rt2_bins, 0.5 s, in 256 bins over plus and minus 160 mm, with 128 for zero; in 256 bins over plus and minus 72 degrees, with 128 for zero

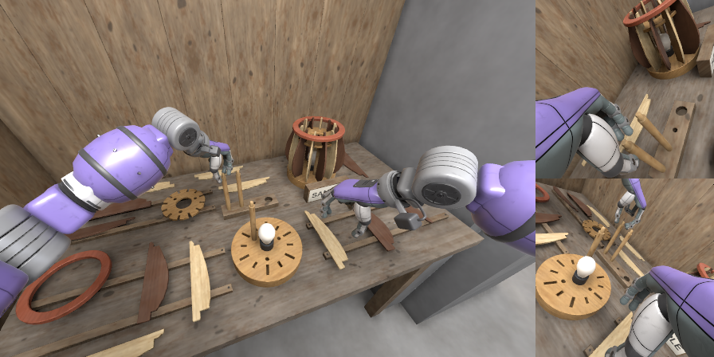R 434 -186 180, 2 2 -100, 78 62 2, 62, tips 15 8 124, 24 86 126, 6 85 125, -10 40 66. L 625 109 176, 0 0 -100, -93 38 0, 27, tips 15 -26 125, 23 -68 126, 7 -68 125, -10 -40 66. Base. Camera 147 -4 558, 77 -4 -64, -5 -100 0

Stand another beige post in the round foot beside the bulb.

0 128 128 128 128 128 128 90 128 128 128 128 128 128 128 128 128 128 128 128 128 128 118 128 128 128 255 128 122 128 128 136 128 128 136 128 128 128 128 128 128 128
